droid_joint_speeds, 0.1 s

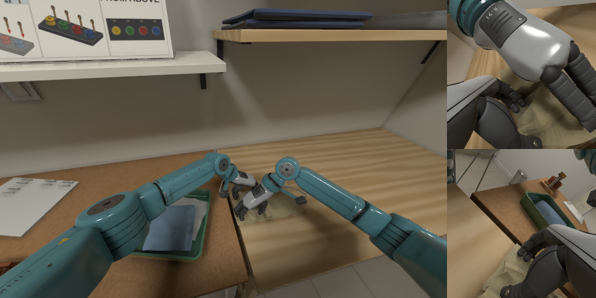R joints 42 43 -39 104 83 -79 -56, 439 -174 15, 1 0 -100, -7 100 0, 56, tips 16 11 125, 21 82 125, 4 82 125. L joints 78 -12 -82 45 86 -51 -38, 521 -175 15, 0 -1 -100, -8 100 -1, 55, tips 15 -12 124, 21 -82 125, 4 -82 125. Torso joints 229. Base. Head -12 38. Camera 185 -17 535, 77 -16 -62, -21 -98 0

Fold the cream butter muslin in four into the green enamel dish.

[0.00, 0.00, 0.00, 0.00, 0.00, 0.00, 0.00, 0.57, 0.000, 0.061, -0.009, 0.000, -0.050, 0.000, 0.000, -0.060, 0.000, 0.00, 0.01, 0.00, 0.01, 0.00, 0.00, 0.00, 0.42, 0.000, 0.000, 0.000, 0.000, 0.000, 0.000, 0.000, 0.000, 0.000, 0.000, 0.000, 0.000, 0.00, 0.00, 0.00]
